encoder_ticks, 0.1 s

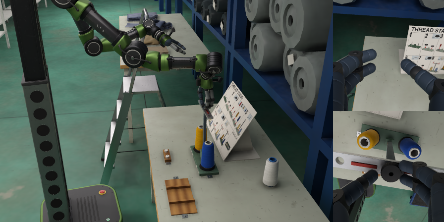R joints 23 41 50 36 -110 66, 642 -391 1055, 0 0 -100, 14 -99 0, 30, tips 0 -24 145, 12 23 147, -12 24 146. L joints 0 12 98 54 -73 57, 696 113 1164, 80 -18 -57, -22 -98 0, 36, tips 0 27 146, 12 -26 146, -12 -26 147. Torso joints 830. Base. Camera 44 -1885 1802, 24 87 -44, 96 -27 -2
2308,2512,2617,2457,798,2796,30,0,-24,145,12,23,147,-12,24,146,2053,2183,3161,2660,1220,2693,36,0,27,146,12,-26,146,-12,-26,147,830,0,0,2048

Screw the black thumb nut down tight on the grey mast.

2306,2520,2602,2446,784,2764,26,0,-21,145,12,19,147,-12,20,146,2053,2183,3161,2660,1220,2693,36,0,27,145,12,-26,146,-12,-26,147,830,0,0,2048
